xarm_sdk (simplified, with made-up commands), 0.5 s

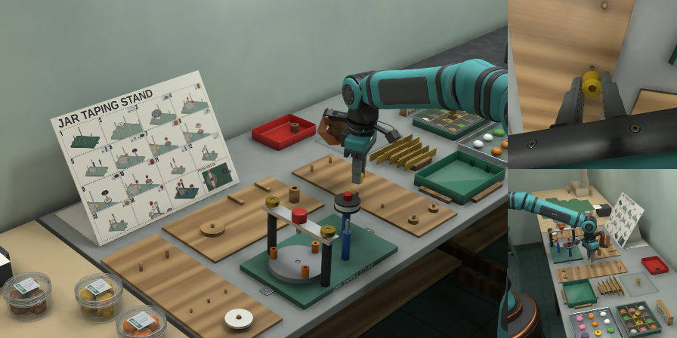R 600 -274 48, 0 0 -100, -21 98 0, 21. Base. Camera -201 1247 997, 52 -71 -48, -81 -59 0
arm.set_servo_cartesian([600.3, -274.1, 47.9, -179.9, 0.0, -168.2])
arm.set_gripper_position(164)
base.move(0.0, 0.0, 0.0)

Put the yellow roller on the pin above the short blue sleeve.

arm.set_servo_cartesian([563.0, -189.0, 142.0, -179.9, -0.1, -168.2])
arm.set_gripper_position(0)
